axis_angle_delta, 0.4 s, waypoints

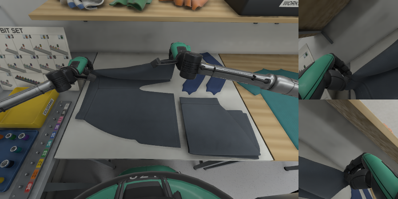R 578 -156 971, 48 -4 -88, 87 -8 48, 0, tips 18 50 120, 22 60 126, 5 53 123, -12 51 122, -27 52 109. L 622 247 896, 49 -4 -87, -87 7 -49, 0, tips 12 -48 121, 17 -60 126, 3 -58 125, -13 -52 122, -27 -54 109. Base. Head -5 50. Camera 121 -8 1324, 57 -6 -82, -9 -100 1

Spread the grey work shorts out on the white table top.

right position: -0.6 0.1 0.4; rotation: -0.07 -1.00 0.00 0.4; thumb: 0.2 2.5 -1.5; index: -0.2 -2.5 -1.1; middle: 0.0 -0.6 -0.3; ring: 0.0 0.0 0.0; little: 0.0 0.1 0.0
left position: -0.5 0.1 0.4; rotation: -0.10 -0.99 0.04 0.4; thumb: 0.7 -2.7 -1.6; index: 0.3 2.4 -1.0; middle: 0.1 1.0 -0.4; ring: 0.0 0.0 0.0; little: 0.0 -0.1 0.0
base: -8.2 0.6 0.0
